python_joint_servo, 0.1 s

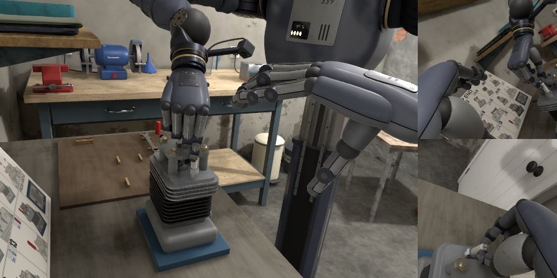R joints 96 28 -112 106 56 -40 54, 529 8 1070, 4 4 -100, 72 69 6, 0, tips 14 38 124, 16 57 125, 7 46 63, -10 42 56, -22 42 51. L joints 51 36 -27 64 120 -87 -74, 594 196 1165, 3 -65 -76, -4 76 -65, 96, tips 15 12 123, 21 -106 124, 4 -107 125, -13 -107 121, -28 -103 103. Torso joints 840. Base. Camera 895 335 1286, -72 -58 -36, -65 76 7
right.servo_j([1.671, 0.485, -1.948, 1.845, 0.985, -0.701, 0.935])
right.gripper.move(0.000)
right.move_thumb(0.014, 0.038, 0.124)
right.move_index(0.016, 0.057, 0.125)
right.move_middle(0.007, 0.046, 0.063)
right.move_ring(-0.010, 0.042, 0.056)
right.move_little(-0.022, 0.042, 0.051)
left.servo_j([0.896, 0.621, -0.469, 1.109, 2.100, -1.513, -1.298])
left.gripper.move(0.096)
left.move_thumb(0.015, 0.012, 0.123)
left.move_index(0.021, -0.106, 0.124)
left.move_middle(0.004, -0.107, 0.125)
left.move_ring(-0.013, -0.107, 0.121)
left.move_little(-0.028, -0.103, 0.103)
torso.move(0.840)
base.move(0.000, 0.000, 0.000)

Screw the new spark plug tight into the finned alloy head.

right.servo_j([1.641, 0.431, -1.897, 1.900, 0.815, -0.998, 1.355])
right.move_thumb(0.020, 0.051, 0.119)
right.move_index(0.019, 0.042, 0.119)
right.move_ring(-0.011, 0.044, 0.055)
left.servo_j([0.901, 0.624, -0.468, 1.115, 2.101, -1.513, -1.289])
left.move_thumb(0.016, 0.012, 0.123)
left.move_middle(0.004, -0.106, 0.125)
left.move_little(-0.028, -0.105, 0.103)
torso.move(0.836)
